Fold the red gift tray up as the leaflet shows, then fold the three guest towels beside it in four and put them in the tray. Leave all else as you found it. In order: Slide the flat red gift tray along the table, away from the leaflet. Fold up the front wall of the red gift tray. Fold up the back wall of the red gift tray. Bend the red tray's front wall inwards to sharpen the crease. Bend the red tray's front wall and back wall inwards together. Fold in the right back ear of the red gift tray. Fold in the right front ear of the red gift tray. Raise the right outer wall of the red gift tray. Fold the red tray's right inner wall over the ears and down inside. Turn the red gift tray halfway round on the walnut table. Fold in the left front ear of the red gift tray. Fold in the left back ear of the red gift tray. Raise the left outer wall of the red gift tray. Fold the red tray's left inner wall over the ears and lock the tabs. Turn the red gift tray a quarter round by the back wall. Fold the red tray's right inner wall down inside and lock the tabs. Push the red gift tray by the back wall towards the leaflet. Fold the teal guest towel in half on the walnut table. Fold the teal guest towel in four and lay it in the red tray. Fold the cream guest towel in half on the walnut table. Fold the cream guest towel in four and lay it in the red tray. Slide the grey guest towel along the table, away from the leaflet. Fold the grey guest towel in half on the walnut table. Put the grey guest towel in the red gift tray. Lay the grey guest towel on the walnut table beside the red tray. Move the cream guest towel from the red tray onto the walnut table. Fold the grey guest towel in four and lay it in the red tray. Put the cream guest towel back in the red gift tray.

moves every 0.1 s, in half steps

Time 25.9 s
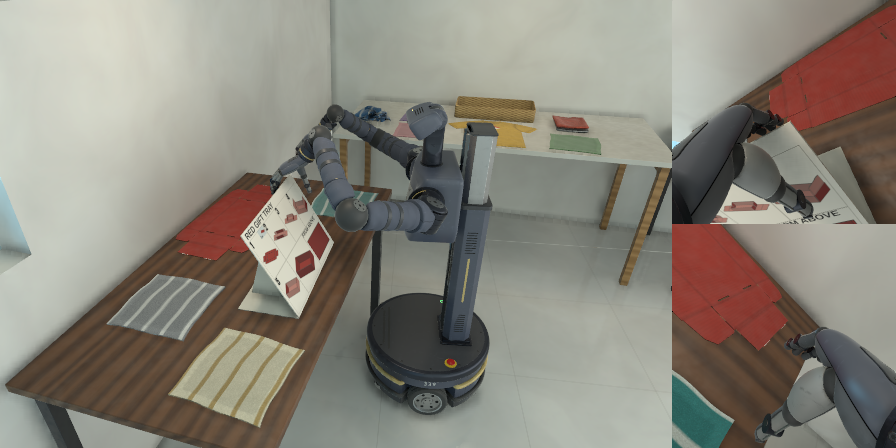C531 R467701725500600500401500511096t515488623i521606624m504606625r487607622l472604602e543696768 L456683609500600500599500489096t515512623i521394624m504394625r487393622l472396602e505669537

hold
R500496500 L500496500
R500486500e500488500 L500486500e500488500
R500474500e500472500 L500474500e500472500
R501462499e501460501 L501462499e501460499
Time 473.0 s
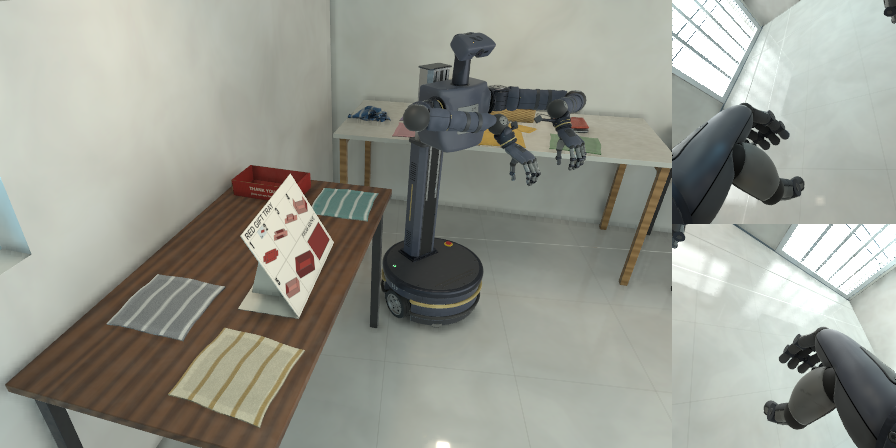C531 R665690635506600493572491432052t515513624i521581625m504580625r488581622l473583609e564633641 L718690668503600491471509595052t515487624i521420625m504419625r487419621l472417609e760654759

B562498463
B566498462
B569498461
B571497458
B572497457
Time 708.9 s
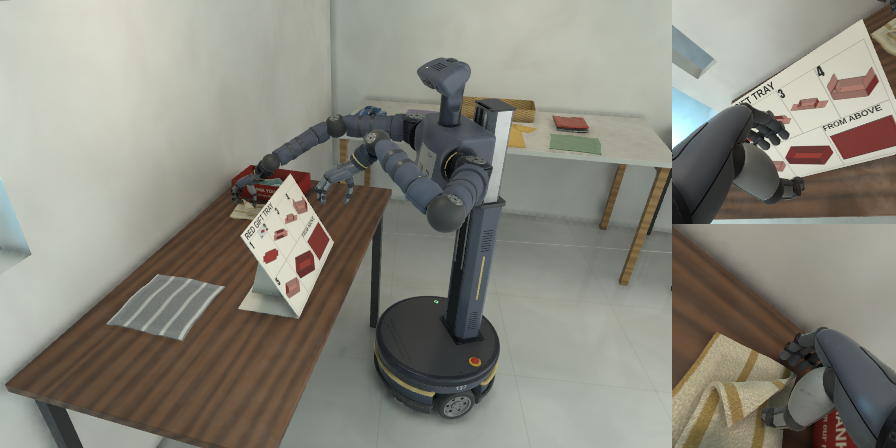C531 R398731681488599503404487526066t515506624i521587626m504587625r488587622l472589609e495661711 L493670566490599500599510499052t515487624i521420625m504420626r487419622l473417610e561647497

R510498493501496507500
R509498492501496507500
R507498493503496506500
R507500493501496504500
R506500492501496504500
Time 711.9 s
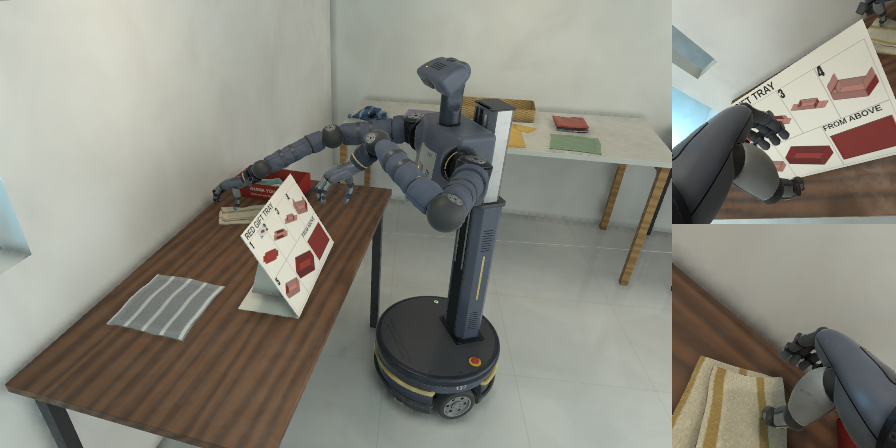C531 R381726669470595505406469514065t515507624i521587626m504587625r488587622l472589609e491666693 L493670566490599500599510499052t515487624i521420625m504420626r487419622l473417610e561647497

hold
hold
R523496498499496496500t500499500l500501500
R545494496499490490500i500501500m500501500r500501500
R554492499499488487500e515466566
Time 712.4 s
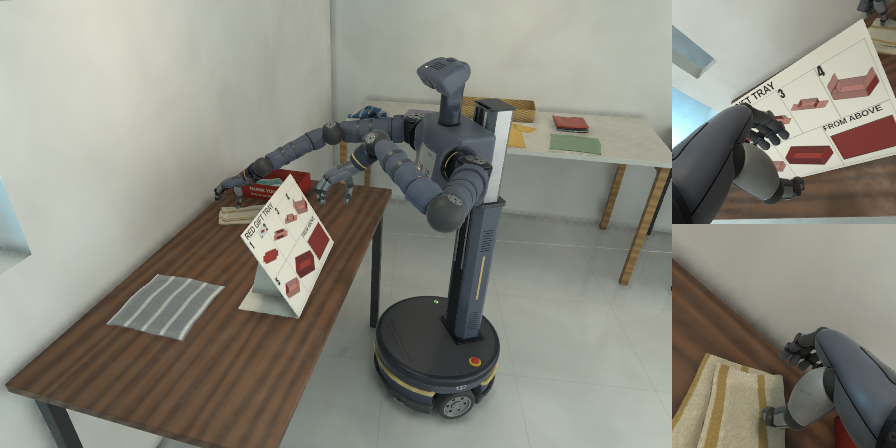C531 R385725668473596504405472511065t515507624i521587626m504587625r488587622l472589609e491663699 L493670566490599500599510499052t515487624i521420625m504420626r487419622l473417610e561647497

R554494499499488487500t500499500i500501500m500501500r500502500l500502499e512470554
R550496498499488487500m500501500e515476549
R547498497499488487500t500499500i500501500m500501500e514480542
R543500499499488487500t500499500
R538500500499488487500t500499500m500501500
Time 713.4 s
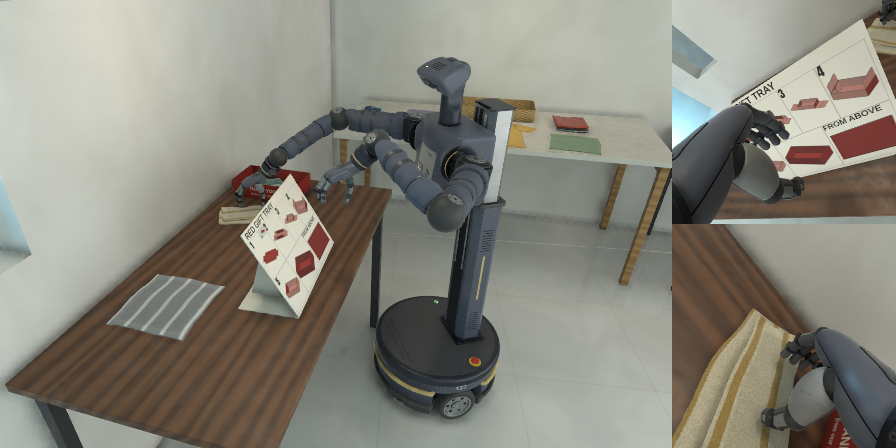C531 R409726668492600500401492491069t515505624i521589626m504589625r487589622l473591609e498656718 L493670566490599500599510499052t515487624i521420625m504420626r487419622l473417610e561647497

R523516504500492492500
R515516502500492492500
R511514500500494494500
R507516502
R506518500
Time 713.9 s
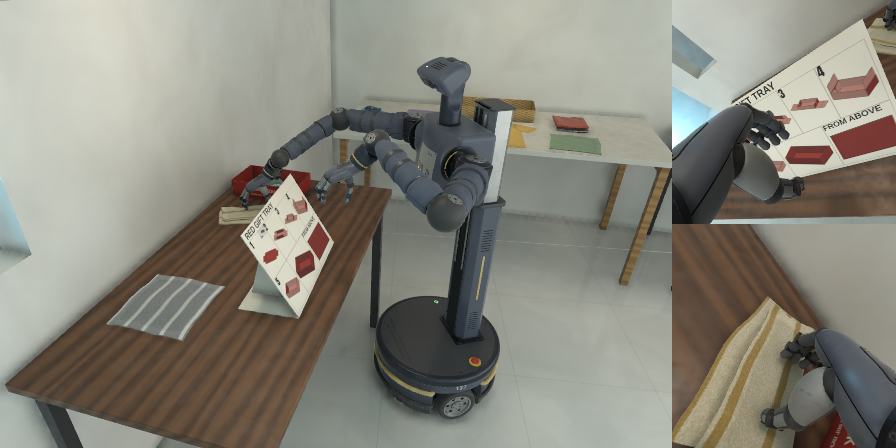C531 R413730669498600500401498485070t515504624i521589626m504590625r487590622l472592608e499657720 L493670566490599500599510499052t515487624i521420625m504420626r487419622l473417610e561647497

R504518502
R503514500
R500512500
R500510500
R500508500
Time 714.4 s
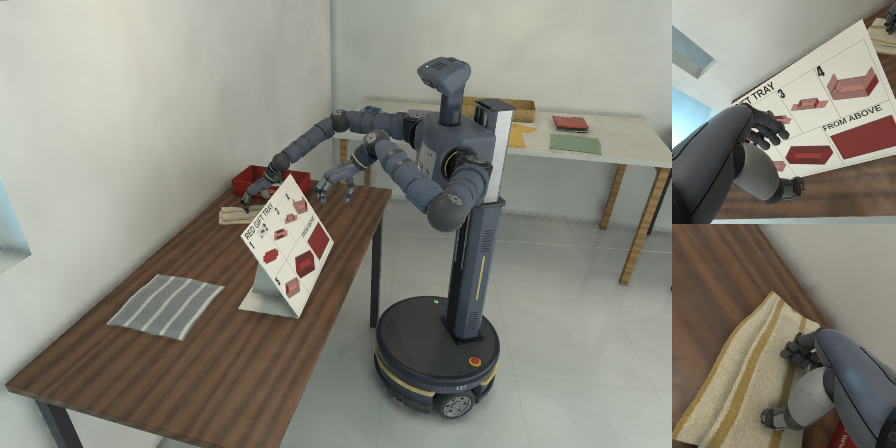C531 R413734669498600500401498485070t515504624i521589626m504590625r487590622l472592608e499659720 L493670566490599500599510499052t515487624i521420625m504420626r487419622l473417610e561647497

R501510501
hold
hold
Rt500501500r500497500l501497501
Rt501510500i500496500m500497500r500494500l501495501
Rt501519499i499491500m500495500
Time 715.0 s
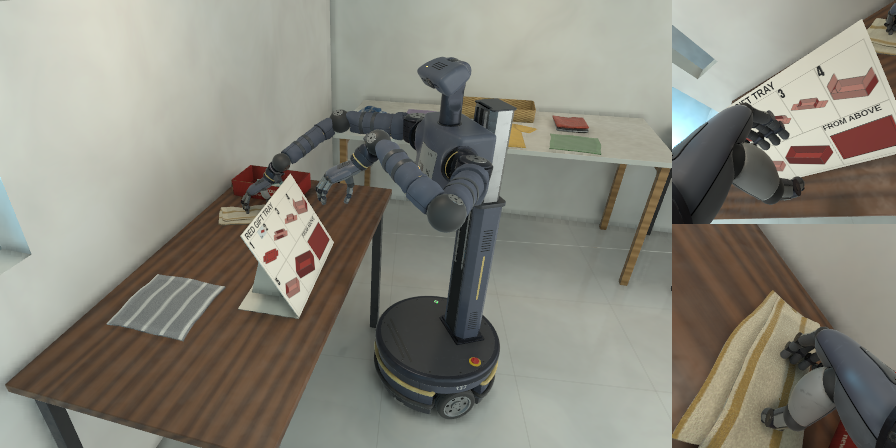C531 R414734669498600500401497485066t515507624i521588625m504589625r487586622l473587610e499659720 L493670566490599500599510499052t515487624i521420625m504420626r487419622l473417610e561647497

Rt501526498i499487500m500493500l500497500
Rt502525496i500486499m500491499r500496500l499496500
Rt501514498i500489499m500491499r500492500l499492500
Rt500504500i500492499m500491500r500489500l500490500
Rt499498501m500493500r500490499l500491500
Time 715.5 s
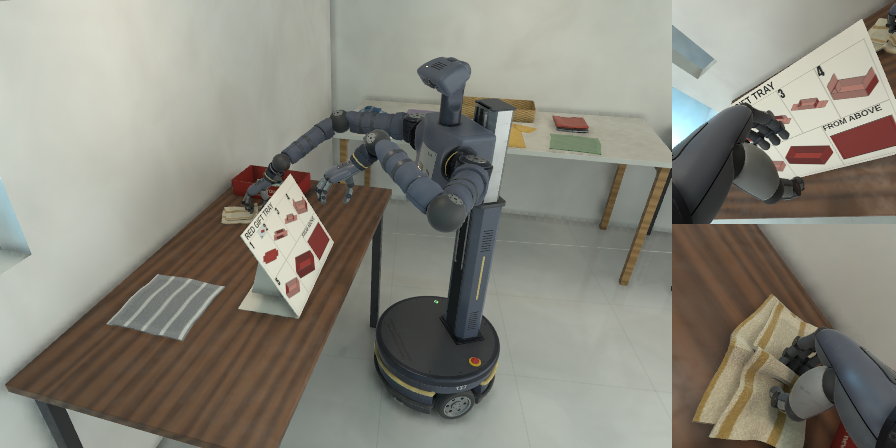C531 R413734669497600499401497485029t516531622i521573625m504576624r488575622l472577610e499659720 L493670566490599500599510499052t515487624i521420625m504420626r487419622l473417610e561647497

Rt500496501i500497500
Rt500493501i500501500m500500501r500499500l500499500
Rt499487502i500506501m500505501r500506500l500506500
Rt499484502i500509501m500507501r500510500l500509500
Rt499485501m500507500l500509499
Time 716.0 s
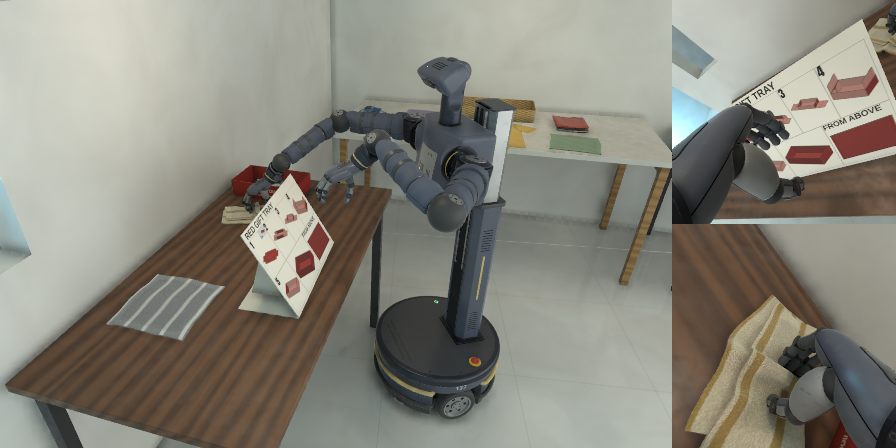C531 R413734669497600499401497485044t515519624i521578626m504578625r488579621l472581610e499659720 L493670566489599500599511499052t515487624i521420625m504420626r487419622l473417610e561647497

Rt500487500i500507500m500506500
Rt500490500
R501508501501500499500t500492500
Rt500499501i500498500m500498501r500498500l500497500
Rt501511499i500495499m500498500r500495500l500495500
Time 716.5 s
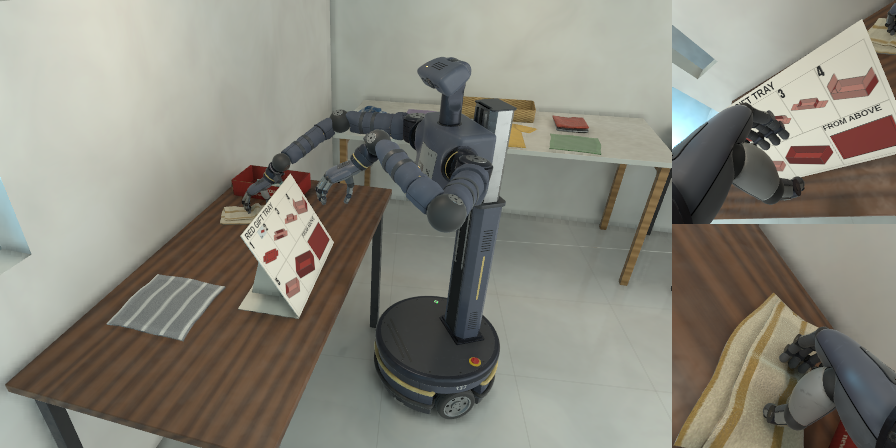C531 R413734669497600500401497485056t515511624i521582625m504582625r488581621l472582609e499659719 L493670566490599500599510499052t515487624i521420625m504420626r487419622l473417610e561647497

Rt502523497i500490499m500495499
Rt503532493i500486498m500493498
Rt502527493i500486498m500492499r500497500l500497500
Rt501514497i500489499m500492500r500494500l500494500
Rt499500502i500494500r500493500l500492500
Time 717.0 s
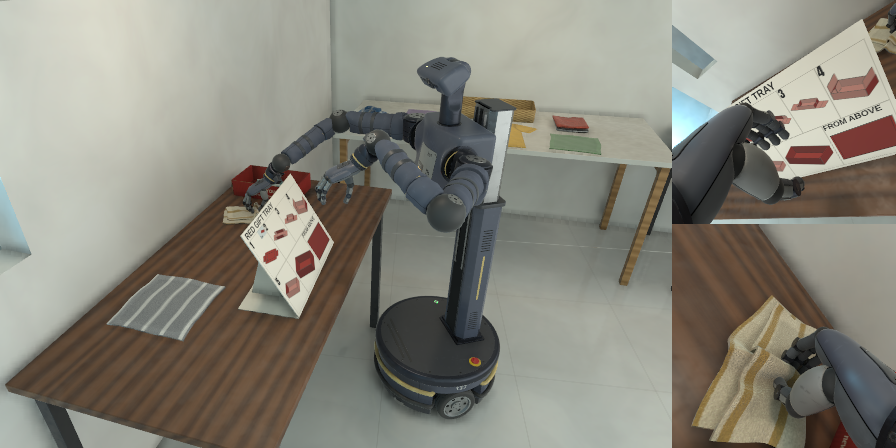C531 R413734669497600500401497485013t517542619i521568624m504572624r488573621l472575609e499659719 L493670566490599500599510499052t515487624i521420625m504420626r487419622l473417610e561647497

Rt499495503i500497500r500494500
Rt499492503i500499500m500499501r500498500l500498500
Rt499487503i500503501m500501501r500502500l500502500
Rt499484503i500505501m500502501r500504500l500504500
Rt499485502i500506501m500503501
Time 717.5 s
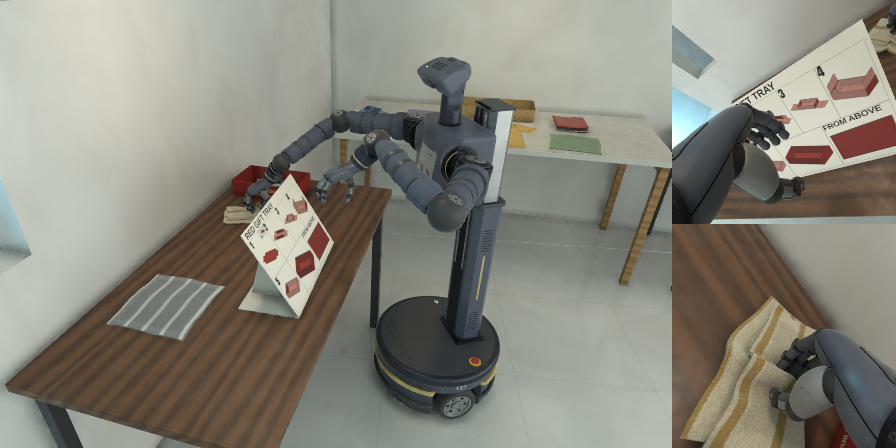C531 R413734669497600500401497485027t515528623i521569625m504571625r488572621l472574609e499659719 L493670566490599500599510499052t515487624i521420625m504420626r487419622l473417610e561647497

Rt499488502i500506501
Rt500490501m500503501
Rt500492501
Ri501503500
hold
hold
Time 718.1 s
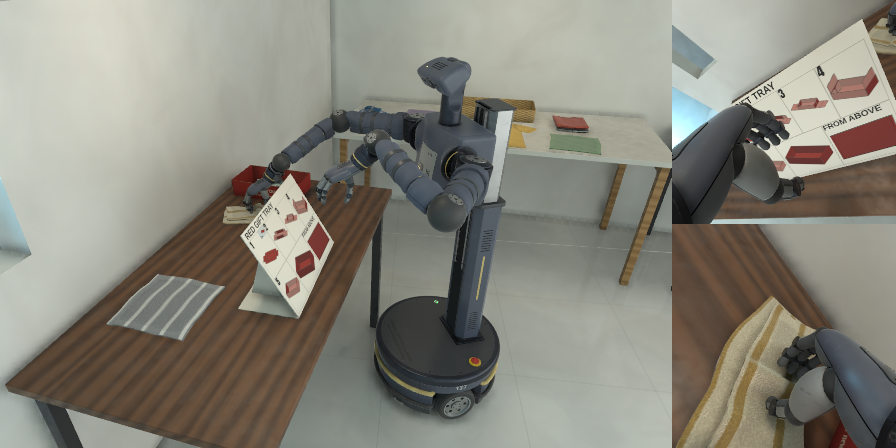C531 R413734669498600500401498485040t515519624i521574625m504573625r488572621l472574609e499659719 L493670566490599500599510499052t515487624i521420625m504420626r487419622l473417610e561647497

Ri500501500
Rt500497500
Rt500498500i500501500r500498500l500498500
Rr500499500l500500501
Ri500503500m500504500r500503500l500503501
Rt500497500m500505500r500506500l501506500
Ri500503500
Rt500496500i500503500m500504500
Rt500493500i500505500m500505500r500503500l500503500
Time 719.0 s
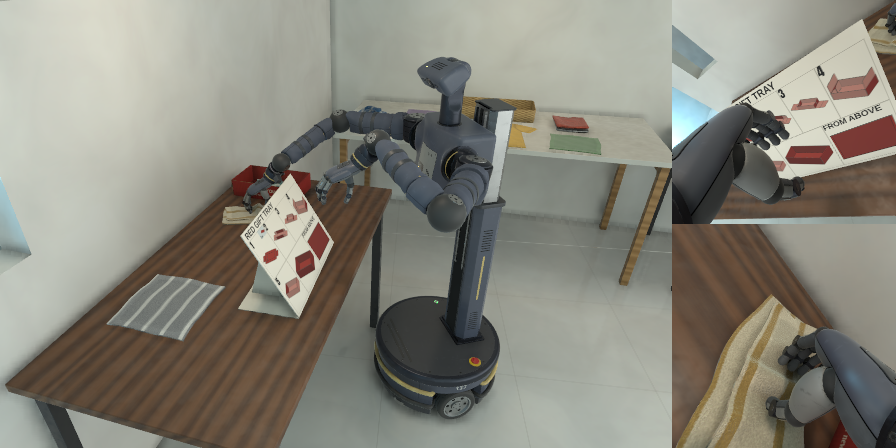C531 R413734669498600500401498485044t515518624i521577625m504577625r488578621l473580609e498659719 L493670566490599500599510499052t515487624i521420625m504420626r487419622l473417610e561647497

Rt500489500i500508500m500509500r500506500l500506500
Rt500489500i499508500m500509500l500504500
Rt501490500i499507500l500503500
Rt501491500m500504501
Ri500503500
Rt500489500i501506500m501506501r500504500l500504500
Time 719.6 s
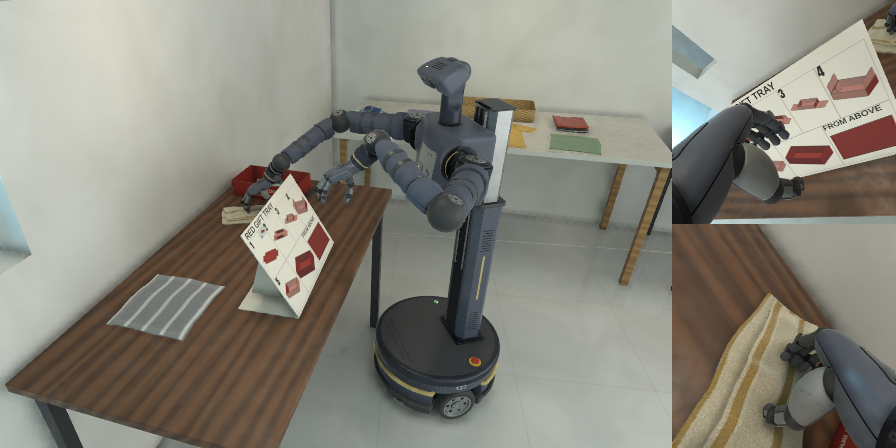C531 R413734669498600500401498485061t515510624i520585625m504585625r488583621l473586609e498659719 L493670566490599500599510499052t515487624i521420625m504420626r487419622l473417610e561647497

Rt500489500i501506500
Ri501506500m500507500
Rt500491500i500503500
Rt500488499i500506500m500508500r500504500l500503499
hold
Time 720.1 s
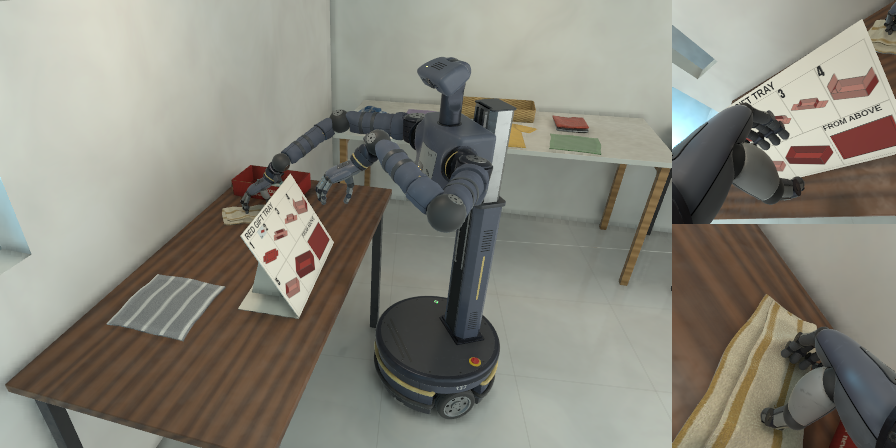C531 R413734669498600500401498485072t515504625i521591625m504591625r487588621l472590609e498659719 L493670566490599500599510499052t515487624i521420625m504420626r487419622l473417610e561647497

Rt501489499m500505500
R501510501500500503500t500495500m500502500r500499500l500499500e501496501
Rt500512501i500494501m500497500r500497500l500497501
R503510500498500504500t501524500i500488501m500493500
R501510501500500506500t502533497i500483500m500491499
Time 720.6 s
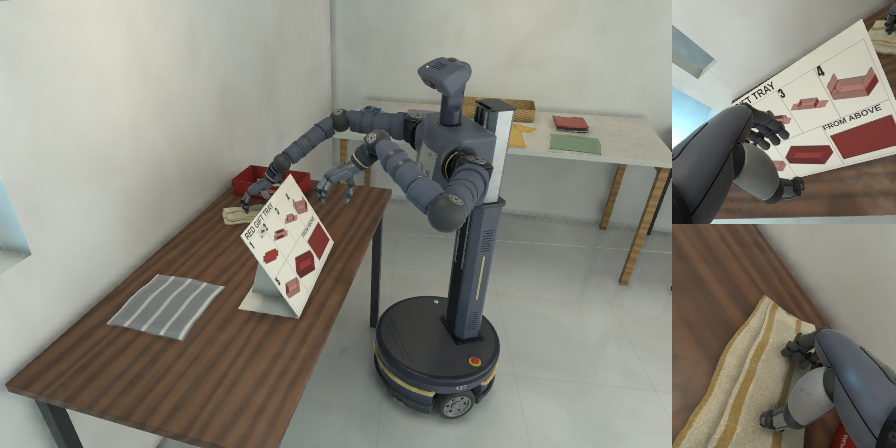C531 R414734669496600499401496485070t514505625i521590626m504591625r487588621l472590609e499658720 L493670566489599500599511499052t515487624i521420625m504420626r487419622l473417610e561647497

R500512503t502529497m500493500r500499500
Rt501518496i500489498m500491499r500492500l500493500
Rt500506499i500491499m500489500r500486500l500486500
R501508501t500499500r500486500l500486500
Rt500496502i500497500r500491500l500493500
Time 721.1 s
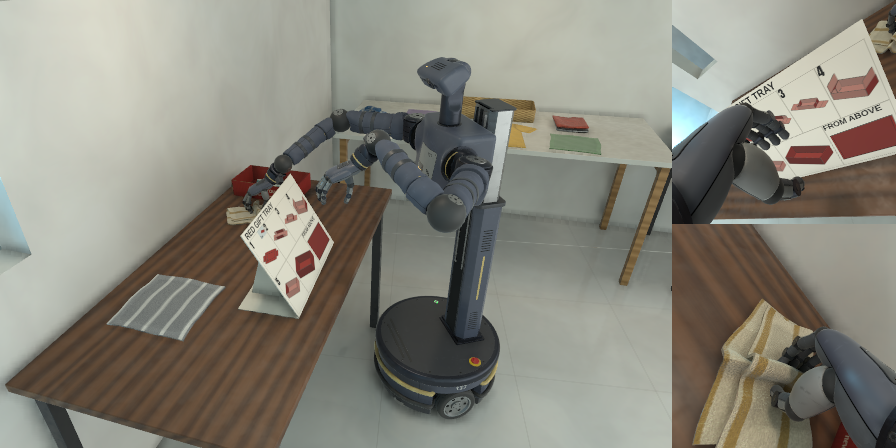C531 R413734669494600499401493485027t516532622i521573625m504576624r487576622l472577609e499658720 L493670566490599500599510499052t515487624i521420625m504420626r487419622l473417610e561647497

Rt500491502i500503500m500501500r500500501l500501501
Rt499481503i500510501m500509501r500510500l500510501
Rt499475502i500515501m500513501r500514500l501512500
Rt499476501i500513500m499512500r500513499
Rt500478500i500509499m499509500l500505499
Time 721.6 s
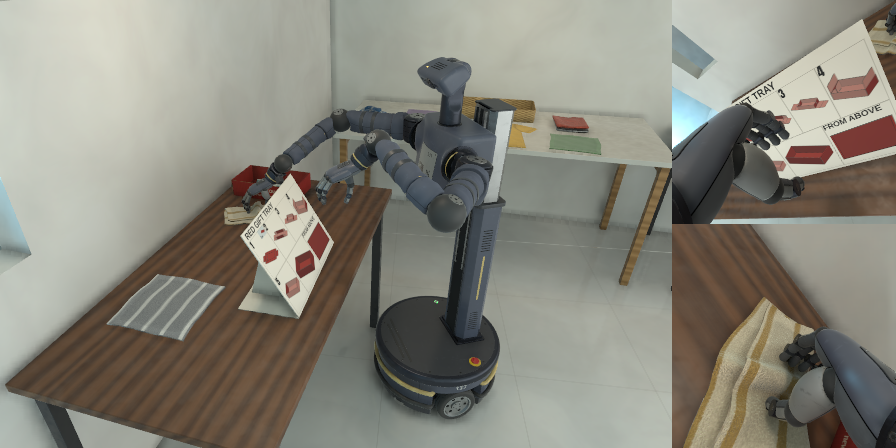C531 R413734668493600499401493485055t515516624i521586626m504586625r487586622l473587610e499658720 L493670566489599500599511499052t515487624i521420625m504420626r487419622l473417610e561647497

Rt500482499m500504500r500503500l500504499
Rt501485499i500501500m500500501
Rt501496500i500496500m500496500r500497500l500499500
Rt501510501i500494501m500498500r500495500l500496500
Rt501523499i500490500m500496499
